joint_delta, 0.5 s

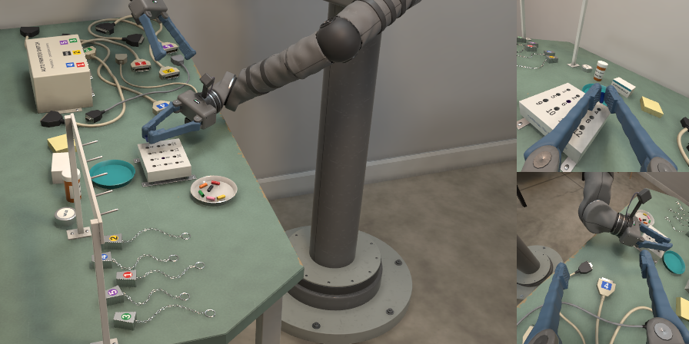R joints 26 72 -34 113 134 -68 110, 453 -241 147, 14 77 -62, 92 13 37, 124. L joints 74 -4 -125 73 15 -91 -18, 686 -105 77, 99 -14 -8, -13 -98 15, 7. Camera 1866 1102 1128, -66 -50 -57, -62 79 3

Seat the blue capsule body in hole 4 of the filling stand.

R499500501500501501499500 L472490502465465489434501
